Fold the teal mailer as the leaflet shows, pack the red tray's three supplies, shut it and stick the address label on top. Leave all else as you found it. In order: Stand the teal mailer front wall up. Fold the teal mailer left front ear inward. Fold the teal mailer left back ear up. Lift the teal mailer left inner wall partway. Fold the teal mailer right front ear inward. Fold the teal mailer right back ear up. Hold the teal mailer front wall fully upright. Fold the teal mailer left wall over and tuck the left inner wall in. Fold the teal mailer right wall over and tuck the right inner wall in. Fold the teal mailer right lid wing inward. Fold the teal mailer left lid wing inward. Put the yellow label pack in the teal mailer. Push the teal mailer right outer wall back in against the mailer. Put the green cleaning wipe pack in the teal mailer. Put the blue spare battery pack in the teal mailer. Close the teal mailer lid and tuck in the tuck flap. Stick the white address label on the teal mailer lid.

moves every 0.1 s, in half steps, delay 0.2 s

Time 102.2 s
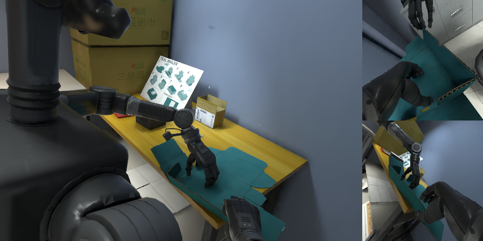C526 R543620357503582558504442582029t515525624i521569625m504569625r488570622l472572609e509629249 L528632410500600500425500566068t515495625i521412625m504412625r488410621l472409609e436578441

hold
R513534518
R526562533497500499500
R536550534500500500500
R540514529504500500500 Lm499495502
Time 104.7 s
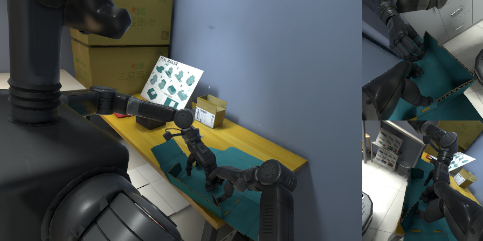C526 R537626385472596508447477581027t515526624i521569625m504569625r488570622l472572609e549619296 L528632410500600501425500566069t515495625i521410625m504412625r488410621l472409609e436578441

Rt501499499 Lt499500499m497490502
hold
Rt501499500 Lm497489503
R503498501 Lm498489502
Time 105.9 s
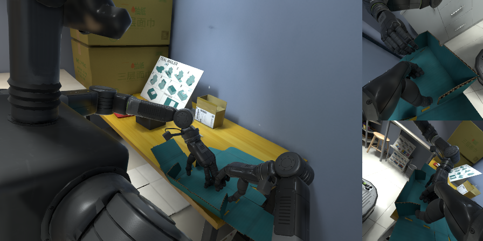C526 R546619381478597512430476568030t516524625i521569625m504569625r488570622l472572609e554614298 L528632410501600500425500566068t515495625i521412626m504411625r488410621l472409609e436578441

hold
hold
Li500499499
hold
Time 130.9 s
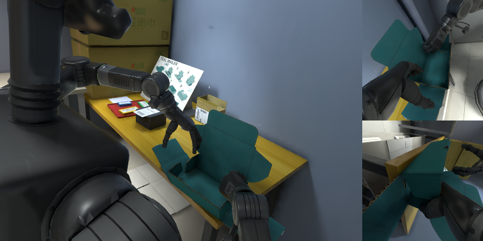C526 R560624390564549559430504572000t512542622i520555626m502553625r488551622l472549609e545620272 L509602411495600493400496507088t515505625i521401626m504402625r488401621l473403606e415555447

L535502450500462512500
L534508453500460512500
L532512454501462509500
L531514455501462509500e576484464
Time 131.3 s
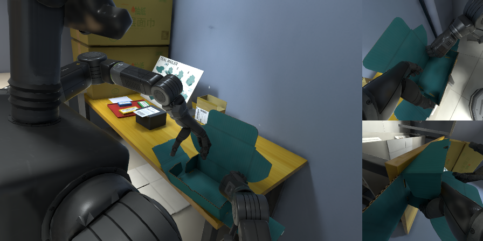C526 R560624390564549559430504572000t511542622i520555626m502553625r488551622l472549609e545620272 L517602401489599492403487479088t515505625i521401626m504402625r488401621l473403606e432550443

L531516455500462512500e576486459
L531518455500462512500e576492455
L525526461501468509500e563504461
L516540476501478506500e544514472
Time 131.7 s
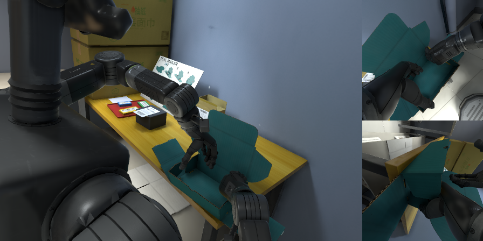C526 R560624390564549559430504572000t511542622i520555626m502553625r488551622l472549609e545620272 L523605391484598488414480454088t515505625i521401626m504402625r488401621l473403606e448547436

L507556489e525526487
L501566497500496500500e514536496
L499572498e509540499
Rt509533481m502491496r500496499 L498572501e506540499
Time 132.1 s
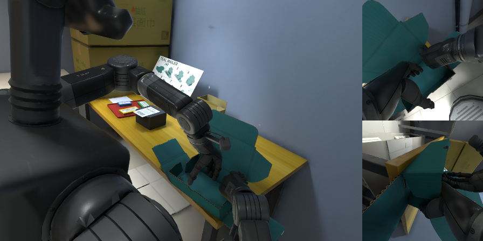C526 R560624390564549559430504572000t511542622i520555626m502553625r488551622l472549609e545620272 L527613385481597486424477440088t515505625i521401626m504402625r488401621l473403606e458549429

L498556501
L498528501
hold
Rm501490495r501495498
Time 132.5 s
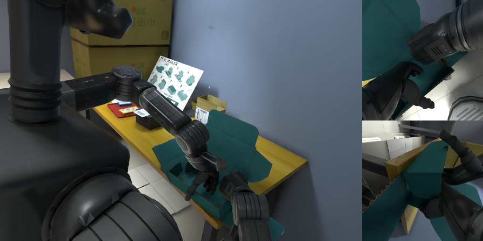C526 R560624390564549559430504572000t511542622i520555626m503553626r487551622l472549609e545620272 L527627385481597486424477439088t515505625i521401626m504402625r488401621l473403606e460557429

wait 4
L497498502
hold
hold
hold
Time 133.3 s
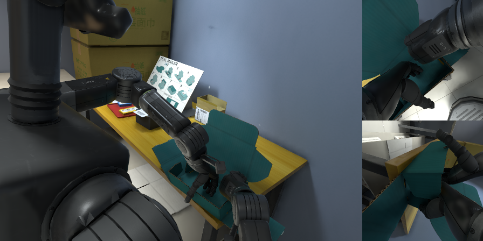C526 R560624390564549560430504572000t511542622i520555626m502553626r487551622l472549609e545620272 L527628385482597486424477439088t515505625i521401626m504402625r488401621l473403606e460557429

L499512503t500495500i500505500m500505500r500506500l500505502
L502526503t500490500i500510500m500511500r500512500l500510503
L502526503t500490500i500511500m500512500r500513500l500512503
L501524502t500504500i500511500m500512500r500511500l499505500
L498524501i500511500m500505500r500505500l499499499
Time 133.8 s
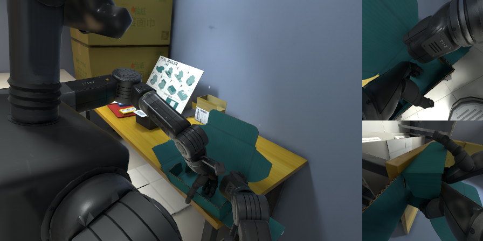C526 R560624390564549559430504572000t511542622i520555626m502553626r487551622l472549609e545620272 L528629386483598486424478439075t515498625i521408625m504410625r488410621l473413610e460559429

L498522501i501506500m500504500r500503500
L496522500i501506501l500501499
L496522500t500497501i501502501m500501500r500504500l500505500
L497522499t500491502i500504501m500501500
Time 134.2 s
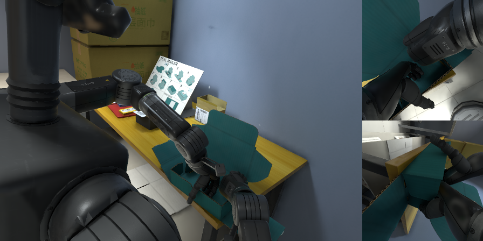C526 R560624390564549560430504572000t511542622i520555626m502553626r487551622l472549609e545620272 L530630387485598487423480439074t515505624i520414625m504418625r488418621l472415609e460560429

L497522499t501485501i500506500m500502499
L498522501t501486501m500503499
Lt500489500i500506500m500503499r500502500l500501500
L496522500t500492499i500506500m500504500r500504500l500503500
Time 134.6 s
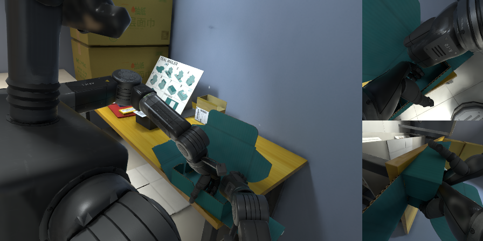C526 R560624390564549559430504572000t511542622i520555626m502553626r487551622l472549609e545620272 L530630387485598487423481439064t515498626i520418625m504420625r488421621l472419609e460560429

Lm500504500l500504500
L494520499t500494499i501508500m500506500r500505500l500505500
Lt500493499i500510501m500508500r500509500l500509500
Lt500496499m500507500r500509500l500509500
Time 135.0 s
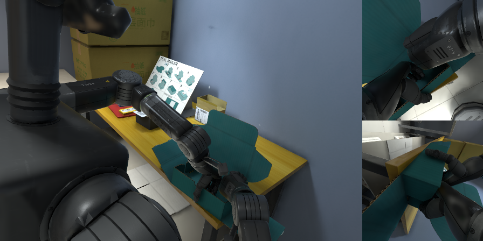C526 R560624390564549560430504572000t511542622i520555626m502553626r487551622l472549609e545620272 L531631388485598487423480439047t515486625i520423624m504425624r488425621l472423609e460560429

Lt500499499i500506500m500504500
Lt500501500i501502501m500501501
Rm502491495r501496499 Lt500502500m500499501
Lt500502500i500500501
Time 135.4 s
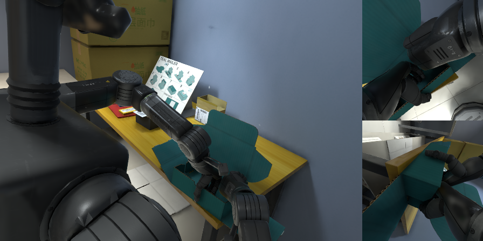C526 R560624390564549560430504572000t511542622i520555626m502553626r487551622l472549609e545620272 L532631388485598487423480439040t515486624i520428624m504432624r488434621l472432609e460560429

Lt499502500
hold
R497516499497500499500i499479490m501489495 Lt500502500i500499501m500499500
R497516499503500493500 Lt500501500
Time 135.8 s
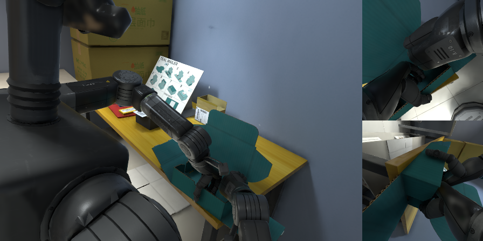C526 R560624390564549560430504572000t511542622i520555626m503553626r487551622l472549609e545620272 L532631388485598487424480439043t516489624i521429625m504432625r488434621l472433609e460560429

R496514498510500489500 Lt500501500
R498512497513500487500m502491495r501495498
R499510498513500487500
R497508499512500485500
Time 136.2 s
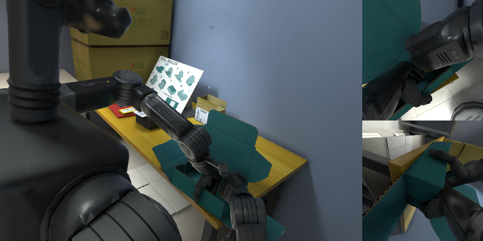C526 R560624389566543562430504572000t512542622i521555626m503553626r487551623l472549609e543621270 L532631388484598487424480439045t515490624i521429625m504431625r488434621l472433609e460560429

R497508499510500489500m501488493
R496510498506500491500
Rm501487492r500499500
hold
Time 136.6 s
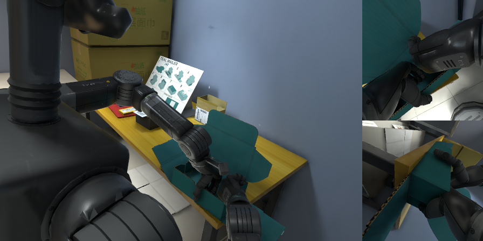C526 R560624390569533565431503572000t514543622i521555626m504554626r488548621l472549609e540623267 L532631388484598487424480439046t515491624i521429625m504431625r488434621l472433609e460560429

Rm499485491
R497510499506500494500m498483489
Rt505533481i498480490m497482489r501496498
Rm498483490
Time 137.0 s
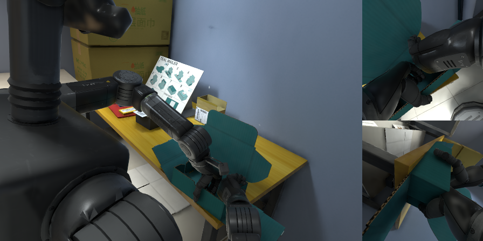C526 R560624389569532565431504572000t515542623i521554626m509553626r488547621l472549609e540623267 L532631388484598487424480439046t515491624i521429625m504431625r488434621l472433609e460560429

Rm501489494
R498512497 Li500498501m500499500r500499500l500499500
R496514498 Li500494501m500494500r500492501l500492501
R497516499 L489514493t500499500i500489501m500488500r500485500l501488500
L487506491i500487501m500488500r500485500l500485499
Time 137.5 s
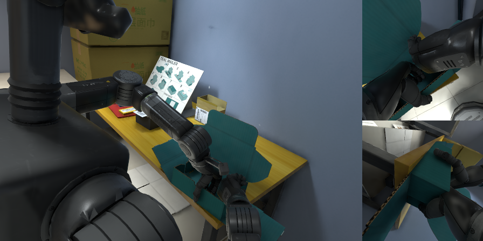C526 R560624389569532565431503572000t514543623i522555626m503553626r488545621l472549609e540623267 L532631388484598487424480439046t515491624i521429625m504430625r488434621l472432610e460560429

Rt506533481i497478489m502488494 L486494490i501487501m500488500r500490499l500489499
L486478490i501489500m500491500r500495500
L485458491498506501500i501491500m500496500e492470505
L483442496498520497500i500499500m500501500e476462518
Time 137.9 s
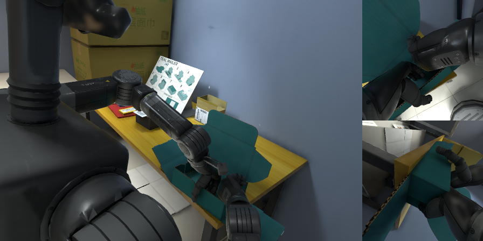C526 R560624390569532565431503572000t514543623i522555626m504553626r488545620l472549609e540623267 L530630387483598486424478439056t515490624i521421625m504418625r488418622l472416609e460560429

L482436504499532491500i500502500e460466527
L479440511499536491500i500504500e451472531
L476444522499536491500e444474531
L471452533499536491500
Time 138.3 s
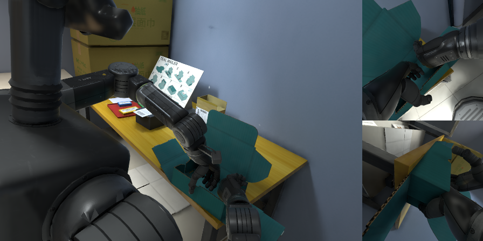C526 R560624390569532565431503572000t514543623i522555626m506554626r489543620l472549609e540623267 L527620386484598488416480449060t515490624i521414625m504416625r488416622l472414609e455554432

L466460543498536489500
L464462548498536489500
L463464549498536489500
L463466549499536491500
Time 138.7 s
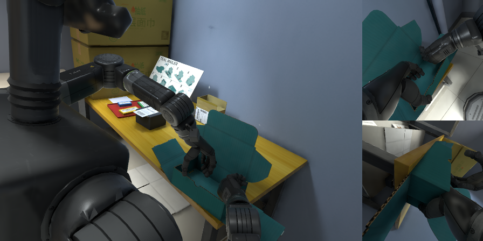C526 R560624390569532565431503572000t514543623i522555626m506554626r489543620l472549609e540623267 L522610393488599491405486473059t515490624i521417625m504416625r488416622l472414609e442550439

L463472549499534491500
L464480551499536491500
L463490554498536489500
L462500557500536488500
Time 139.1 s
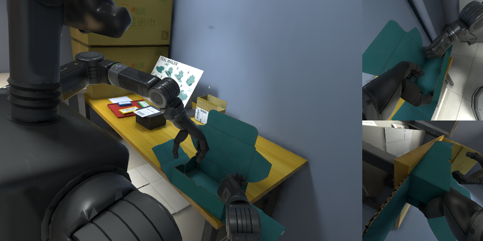C526 R560624390569532565431503572000t514543623i522555626m506554626r489543620l472549609e540623267 L514603403493600493400493498059t515490624i521417625m504416625r488416622l472414609e425551445

L461506558501536490500e433526507
L461510558499536491500e438526503
L461510558499536491500e446528501
L461512558501538490500e454530498
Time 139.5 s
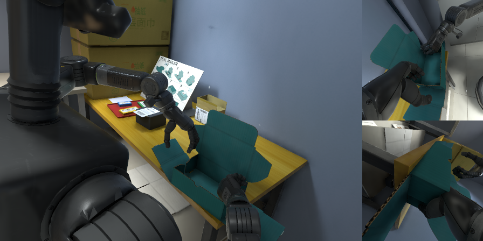C526 R560624390569532565431503572000t514543623i522555626m506554626r489543620l472549609e540623267 L507603414499600494403500523059t515490624i521417625m504416625r488416622l472414609e410556447

L462512557501538490500
L461512558499536491500
L461512558499536491500
L461512558501536490500
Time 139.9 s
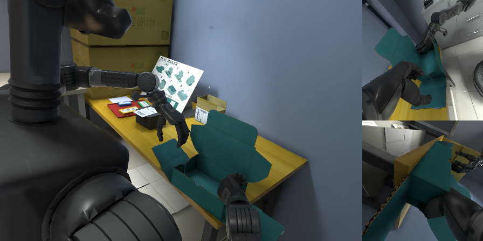C526 R560624390569532565431503572000t514543623i522555626m506554626r489543620l472549609e540623267 L498605428505600493414508550059t515490624i521417625m504416625r488416622l472414609e399563447

L469508545501530490500
L483504525500518496500
hold
hold
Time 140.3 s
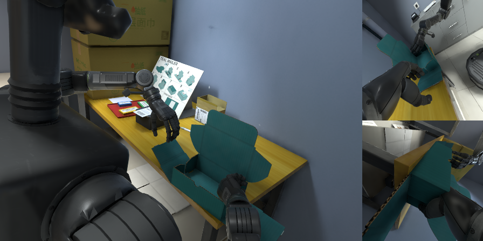C526 R560624390569532565431503572000t514543623i522555626m506553626r489543620l472549609e540623267 L491607438510599491428514568059t515490624i521417625m504416625r488416622l472414609e396567446

hold
hold
hold
L502500499
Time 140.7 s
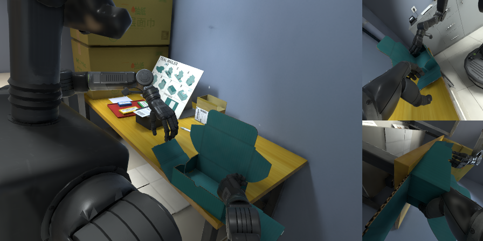C526 R560624390569532565431503572000t514543623i522555626m506553626r489543620l472549609e540623267 L491607438510599490429514569059t515490624i521417625m504416625r488416622l472414609e397567446

L503500498
hold
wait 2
L479504516499500498500t500495500i500505500m500505500r500505500l500505500
L461512532497498495500e462506493
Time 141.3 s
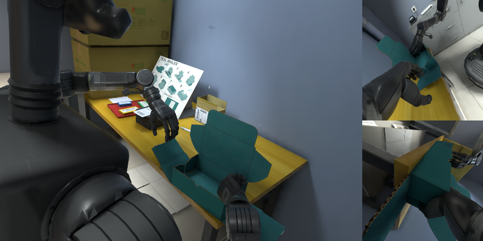C526 R560624390569532565431503572000t514543623i522555626m506553626r489543620l472549609e540623267 L491608438510599491429513569059t515490624i521417625m504416625r488416622l472414609e397567446

L457520537493498493500t500495500i500505500m500505500r500505500l500505500e460508492
L465528527492500491500t500501500i499500500m500501500r500504500l500503500
L481536514488500489500t500491499i499505500m500502500
L495544503486500485500t500499500i500502500
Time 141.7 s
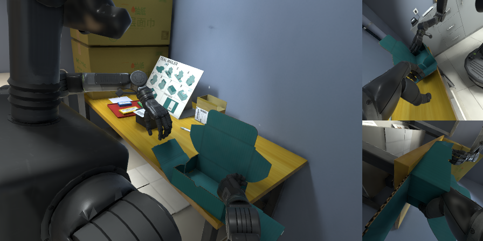C526 R560624390569532565431503572000t514543623i522555626m506553626r489543620l472549609e540623267 L484611444514598487429519568048t515485624i521422625m504421625r488421622l472420609e391568445

L502548499486500485500t500494500i500503500m500502500
L506546494486500485500t500501500i500499500
L521522480488500489500t500501500
L537498465492500491500
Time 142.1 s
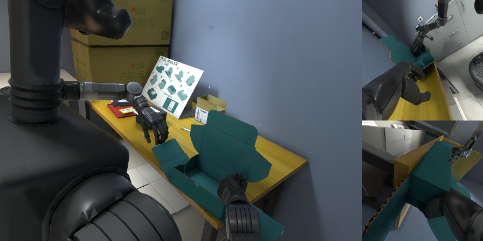C526 R560624390569532565431503572000t514543623i522555626m506553626r489543620l472549609e540623267 L484621444525594477432534565041t515481624i521425625m504423625r488424622l472421609e388576443

L547482454493500493500e521504503
L548480453494500494500e522500505
L549476450500500500500m499500501e530492507
L552472448506500506500e537484510
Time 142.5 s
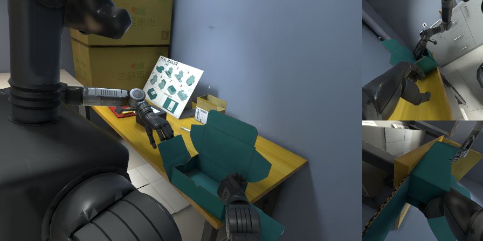C526 R560624390569532565431503572000t514543623i522555626m506553626r489543620l472549609e540623267 L491620437529591472434541563044t515482624i521424625m504424625r488424622l472421609e391578443

L558474445507500507500
L558484442506500506500
L551492449506500506500
L543498459506500506500m501500500
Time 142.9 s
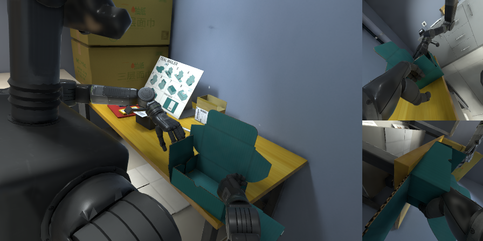C526 R560624390569532565431503572000t514543623i522555626m506554626r489543620l472549609e540623267 L502615427526593475433537564043t515482624i521424625m503424626r488424622l472421609e398576445

L528502473508500505500
L517506482507500507500m500497500
L510512489507500507500m500495500
L506520494507500507500e513490501
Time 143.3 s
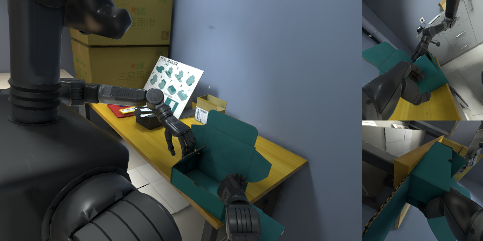C526 R560624390569532565431503572000t514543623i522555626m506553626r489543620l472549609e540623267 L509615420523595479431531565040t515482624i521427625m504427625r488424622l472421609e407575446

L502528496507500507500i501494501m500494501e510494501
L502532496i501495501e509500499
L506524491i501495501
L514518484i500495502
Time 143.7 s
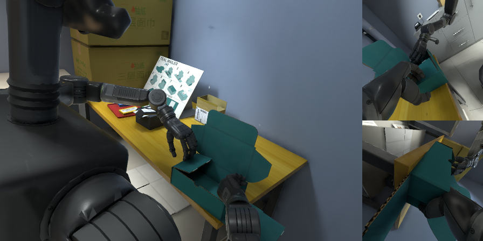C526 R560624390569532565431503572000t514543623i522555626m506553626r489543620l472549609e540623267 L510616419520596482430526566042t515482624i521426624m504424625r488424622l472421609e409572446

R499516498 L521520477503502505500i500493502
L523522473i500489502m500497501
L523528476i500484503m500500501
L517528482i500490501m500502500
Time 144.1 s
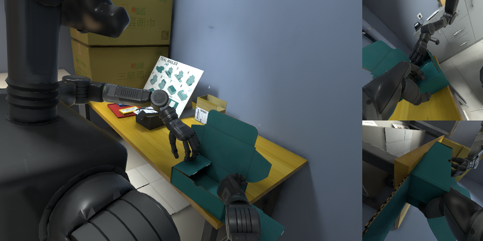C526 R560624390569532565431503572000t515543623i522555626m506553626r489543620l472549609e540622267 L513616417519597482430526567042t515482624i521430624m504422625r488424622l472421609e412572446

L508516490i500501500m500502500
Li500506499m500502500
L498504501m500502500
L498504501
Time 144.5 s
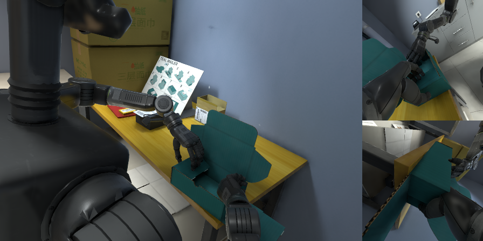C526 R560624389569532565431503572000t515543623i522555626m506553626r489543620l472549609e540623267 L516620413518597483430525567047t515482624i521419626m504423625r488424622l472421609e416574446

hold
L503510501507500500500t500496500i500505500m500500501r500505500l500505500
L510520501521498499500m500499500
L514528503532498494500t500496500i500499500r500505500l500505500
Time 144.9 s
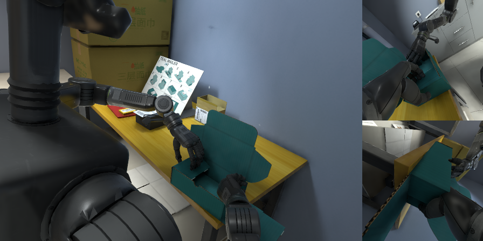C526 R560624389569532565431503572000t515543623i522555626m506553626r489543620l472549609e540623267 L516620413518597485430524568043t515482624i521424625m504423625r488425622l472423609e416573446

L510532508538498493500t500501500i500501500m500501500r500503500l500503500
L505528508535498492500t500493499i500505499m500503499e507472503
L504520507527496495500t500494499
L504514507523496495500t500494499
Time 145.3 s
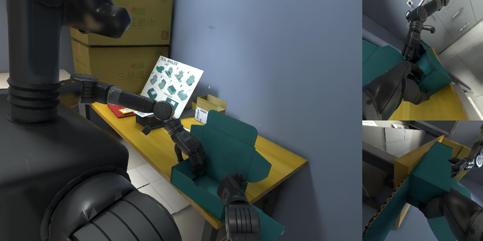C526 R560624389569532565431503572000t515543623i522555626m506553626r489543620l472549609e539623267 L519625415522597505430512570042t515480624i521424625m504423625r488430622l472428609e418571446

L504512507521496496500t500494499i500504500m500502500r500501500l500501500
L503514508525496494500t500493499i500504500
L503516508530496491500t500493499i499505500m500502500r500501500l500502500
L504516510532496487500t500492499i499506499m500503500r500502500
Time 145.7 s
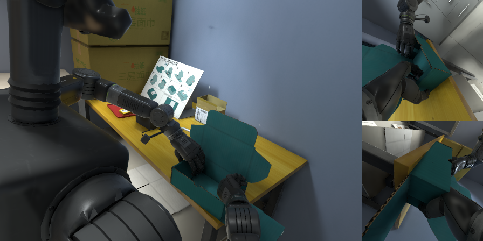C526 R560624389569532565431503572000t515543623i522555626m506553626r489543620l472549609e540623267 L520628417525594522428503569033t516475623i521429625m504426624r488431622l472428609e419566446

L504512510530496484500t500492499i500506499m500504500r500502500l501502500
L502510511528498480500t500491498i500506499r500502500l501502500
L502508511524498478500t500490498i500506499m500504500r500503500l500503500
L504504510521500480500t500490498i500507499m500504500r500503500l500503500
